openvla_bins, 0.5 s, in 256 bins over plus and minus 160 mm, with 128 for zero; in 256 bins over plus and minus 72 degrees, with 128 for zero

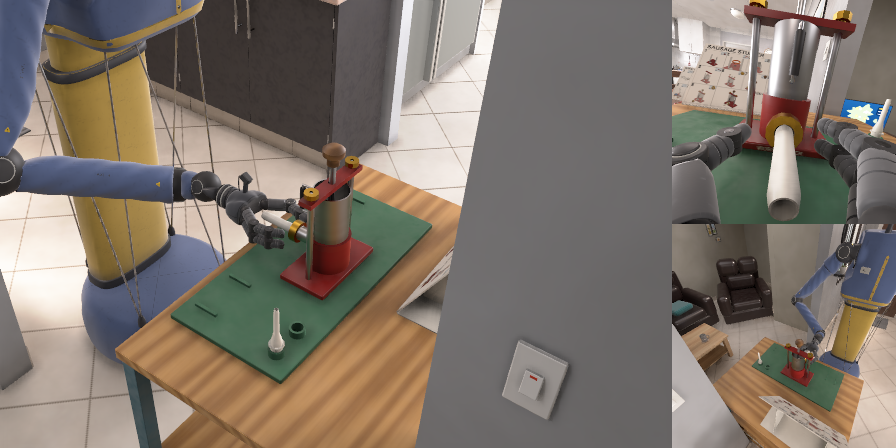R -106 8 1723, 82 38 -42, -56 43 -71, 85, tips 0 -55 177, 15 53 178, -15 53 178. Base. Camera 2030, 5 -78 -63

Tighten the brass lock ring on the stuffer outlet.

93 85 121 135 131 125 150 128 128 128 128 128 128 128 128 128 128 128 128
